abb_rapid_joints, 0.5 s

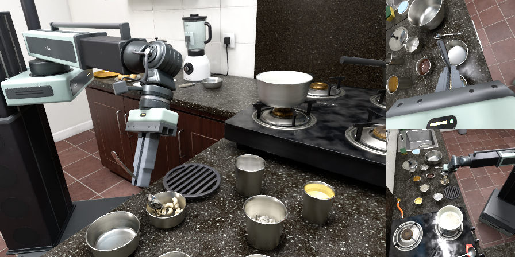R joints 49 180 -32 -77 -86, 447 -661 113, -24 -51 -82, -68 69 -23, 6. Torso joints 664. Camera 527 -1128 429, 6 91 -41, 100 -9 -5
MoveAbsJ [49.1,180.2,-32.3,-76.7,-85.9], vmax, fine, tool0;
g_MoveTo 6.5;
Set_torso [663.6];

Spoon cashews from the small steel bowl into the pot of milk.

MoveAbsJ [49.1,180.3,-32.4,-76.6,-85.9], vmax, fine, tool0;
g_MoveTo 0.1;
Set_torso [651.4];
